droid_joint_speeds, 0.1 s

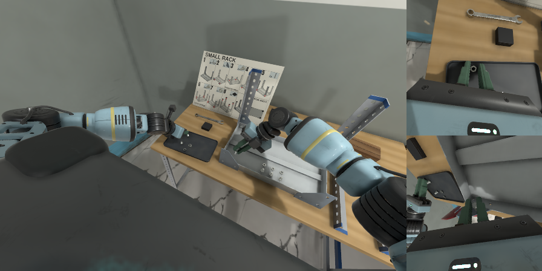R joints 89 1 -85 49 107 -70 -143, 526 84 69, -24 51 -83, -2 -85 -52, 12. L joints 67 66 -78 102 35 -37 -127, 540 367 22, 65 -9 -75, -12 -99 2, 19. Torso joints 477. Base. Head 28 49. Camera 133 37 575, 58 31 -75, 47 -88 0

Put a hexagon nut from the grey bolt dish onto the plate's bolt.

[0.03, 0.00, -0.06, 0.00, 0.06, 0.02, -0.01, 1.00, 0.00, 0.00, 0.00, 0.00, 0.00, 0.00, 0.00, 0.83, 0.000, 0.000, 0.000, 0.00, 0.00, 0.00]
